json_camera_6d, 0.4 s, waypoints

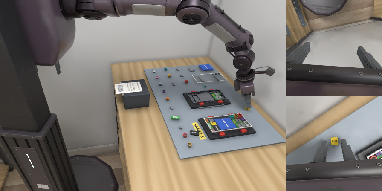R 455 31 890, 32 81 49, -27 57 -77, 32. L -493 -127 1049, -2 80 60, -100 -7 6, 110. Base. Camera 588, 2 -80 -60
{"right": {"position": [0.455, 0.031, 0.890], "rotation": [0.907, -0.115, -0.405, -0.273, 0.573, -0.773], "gripper": 0.032}, "left": {"position": [-0.493, -0.127, 1.049], "rotation": [-0.088, 0.593, -0.800, -0.996, -0.072, 0.056], "gripper": 0.110}, "base": [0.000, 0.000, 0.000]}

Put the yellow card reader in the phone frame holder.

{"right": {"position": [0.460, 0.035, 0.891], "rotation": [0.913, -0.158, -0.375, -0.222, 0.580, -0.784], "gripper": 0.032}, "left": {"position": [-0.493, -0.127, 1.049], "rotation": [-0.088, 0.593, -0.800, -0.996, -0.071, 0.056], "gripper": 0.110}, "base": [0.000, 0.000, 0.000]}
